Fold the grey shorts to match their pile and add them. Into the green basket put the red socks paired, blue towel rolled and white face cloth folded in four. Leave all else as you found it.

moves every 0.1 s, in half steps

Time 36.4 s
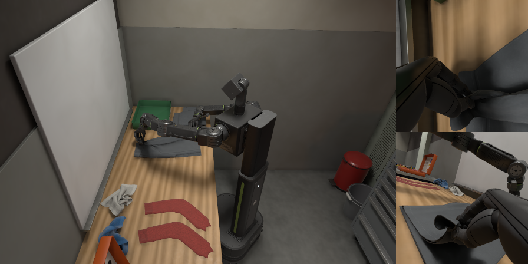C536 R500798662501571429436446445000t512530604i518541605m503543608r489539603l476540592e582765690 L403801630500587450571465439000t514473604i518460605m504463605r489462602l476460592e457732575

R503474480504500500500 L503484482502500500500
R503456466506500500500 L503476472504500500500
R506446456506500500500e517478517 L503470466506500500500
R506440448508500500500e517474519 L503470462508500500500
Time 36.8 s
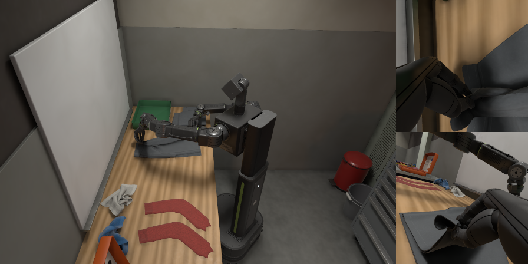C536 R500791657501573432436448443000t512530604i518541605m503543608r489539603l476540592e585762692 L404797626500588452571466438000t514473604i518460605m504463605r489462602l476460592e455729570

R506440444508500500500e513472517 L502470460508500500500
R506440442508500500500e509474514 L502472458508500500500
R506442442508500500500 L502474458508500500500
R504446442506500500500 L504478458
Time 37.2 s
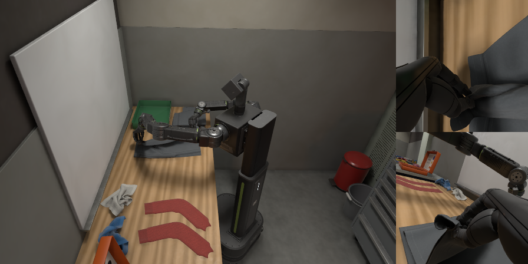C536 R501781648501577436436451441000t512530604i518541605m503543608r489539603l476540592e587758695 L404793619499590457571470437000t514473604i518460605m504463605r489462602l476460592e452726559

R504450440506500500500 L504480458506500498500e496484450
R504450440506500500500 L504482458506500498500e496486454
R504450438508500502500 L504486456508498498500e498488448
R505448436508500502500 L504488456508498500500
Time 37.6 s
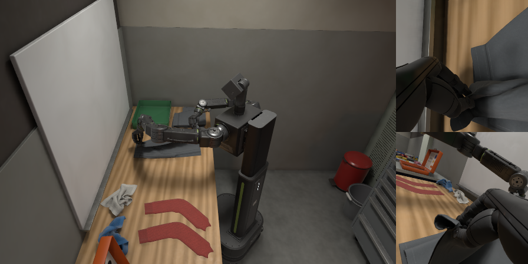C536 R501773637500580439436453439000t512530604i518541605m503543608r489539602l476540592e586754696 L404790612500592460571472436000t514473604i518460605m504463605r489462602l476460592e452723550

R505448432508500500500 L504490456508500500500
R505450432508500500500 L504490456506500500500
R505452430508500500500 L504490456506500500500
R505458428508500500500 L504490456508500500500
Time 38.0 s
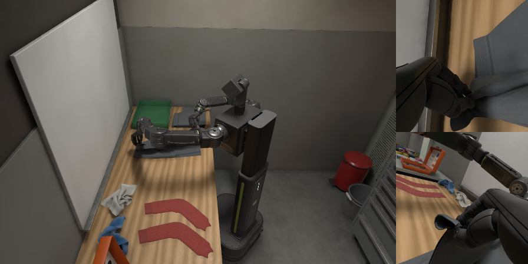C536 R502765626500583444436457436000t512530604i518541605m503543608r489539602l476540592e582748697 L404789605500593464571475435000t514473604i518460605m504463605r489462602l476460592e452723540

R505462428508500500500e460460500 L504492454508500498500
R505472426508500500500e460458500 L504494452508500498500
R505478426508500500500 L504496450506500498500
R505488426508500500500 L506498448506500500500
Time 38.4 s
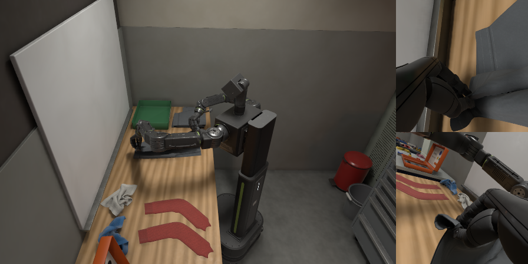C536 R502761614500585448436460434000t512530604i518541605m503542608r489539603l476540592e575741697 L405788597500595468571478433000t514473604i518460605m504463605r489462602l476460592e453723531

R505494426510500500500 L506500446508500500500
R507500428510500500500 L506504446508500500500
R507502432510500500500 L504506448506500500500
R506504444508500500500 L504506458504500500500
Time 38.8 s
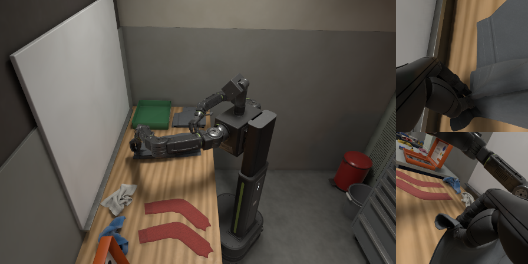C536 R502761602501588453436464432000t512529604i518541605m503542608r489539602l476540592e567735695 L405789589500596473571481433000t514473604i518460605m504463605r489462602l476460592e456724521

R506504458 L503506468504500500500
R505502476 L505502482
L504500492
hold
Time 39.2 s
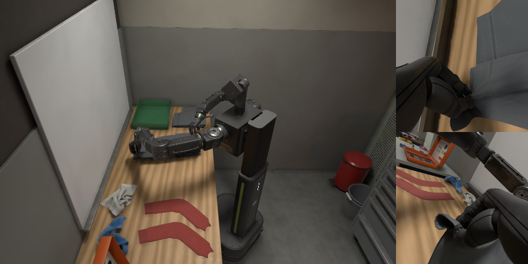C536 R503762598501589454436465431000t512529604i518541605m503542607r489539602l476540592e563732693 L405790586500597474571482432000t514473604i518460605m504463605r489462602l476460592e457725517

hold
hold
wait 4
R504500512498500502500 L502496510496500500500
R503502526496500502500 L501494520494500500500
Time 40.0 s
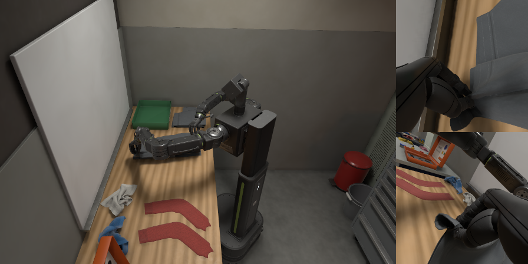C536 R503762599500589454436464432000t512529604i518541605m503542608r489539602l476540592e563733693 L405790586500596473571481432000t514473604i518460605m504463605r489462602l476460592e457725517

R502506544490500500500 L501494534488500500500
R502508558488500500500 L502494544486500501500
R501512564484500499500e553550514 L502494548482500501500e481486569
R501514564484500501500 L502496548482500501500
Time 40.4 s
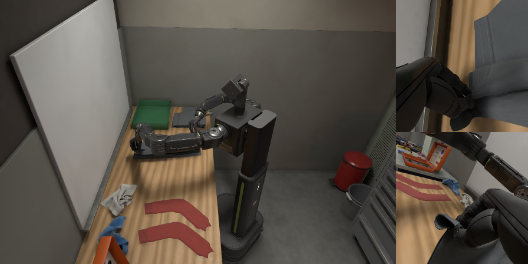C536 R502763608500585447436459434000t513530604i518541605m503542608r489539602l476540592e570739695 L405789593500594465571475434000t514473604i518460605m504463605r489462602l476460592e454724526

R499514564484500501500 L502496546482500501500
R500516562484500499500 L502496544484500501500
R500518562484500499500 L502496542482500501500
R500522560484500499500 L500498542482500499500
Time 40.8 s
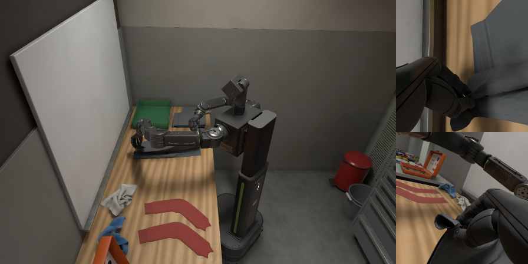C536 R502766618500580439436453439000t513530604i518541605m503543608r489539602l476540592e578748696 L405789600500590456571469437000t514473604i518460605m504463605r489462602l476460592e452722537

R502522560486500501500 L500498540482500499500
R502524560486500499500 L500500540482500499500
R500524558488500500500 L502502538482500501500
R500526556488500500500 L503504536482500501500
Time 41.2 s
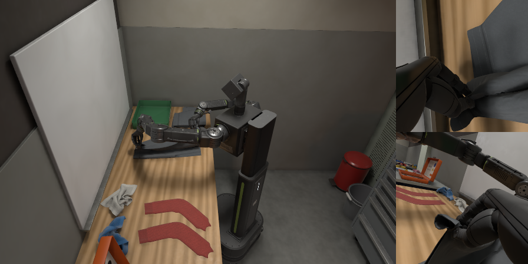C536 R501770628500574433436449443000t513530604i518541605m503543608r489539602l476540592e584755695 L405789607501584446571462441000t514473604i518460605m504463605r489462602l476460592e452722549

R498530556490500500500 L501506534482500501500
R500534554490500500500 L501508534482500501500
R498536554492500502500e508518492 L501512532480500501500e513508579
R498538552492502502500 L503514532480500501500e517512581
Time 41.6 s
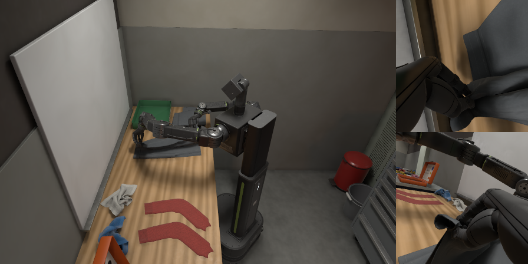C536 R501776638500570429436445446000t513530604i518541605m503543608r489539602l476540592e587759694 L404791612501578437571456446000t514473604i518460605m504463605r489462602l476460592e453724561

R498540552492502500500 L501514530480502501500e521512583
R500542550490500500500 L501514530482500499500e525518581
R500542546492500500500 L501514528484500501500
R500544544492500500500 L501514528484500501500
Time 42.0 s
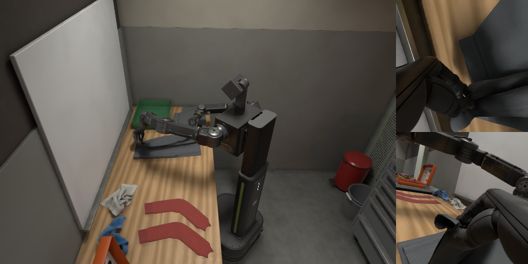C536 R500783646500566425436442449000t513530604i518541605m503543608r489539602l476540592e587762692 L404793617501571429571450451000t514473604i518460605m504463605r489462602l476460592e456726574

R498546540494500500500 L501516526486502501500
R498548540494500500500 L501518524488502500500
R499546536 L501520522490500500500
R501542530496500500500 L503520518490500502500
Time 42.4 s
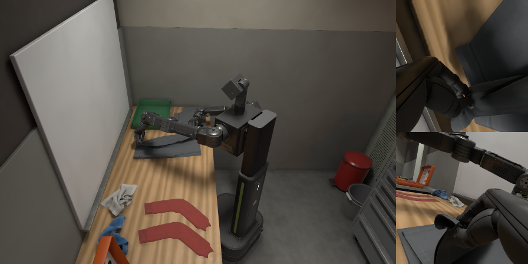C536 R500791653500564423436441451000t513530604i518541605m503543608r489539602l476540592e585766690 L404797621501565424571446454000t514473604i518460605m504463605r489462602l476460592e462732585

R501536522 L503516514492500502500
R501528516498500500500 L504510508
R502516510 L504506502
L504502498498500500500
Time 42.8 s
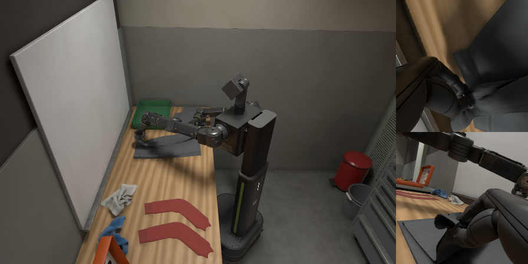C536 R500795656500562422436440452000t513530604i518541605m503543608r489539602l476540592e583768688 L403799624500563423571445456000t514473604i518460605m504463605r489462602l476460592e468738593

hold
hold
hold
hold
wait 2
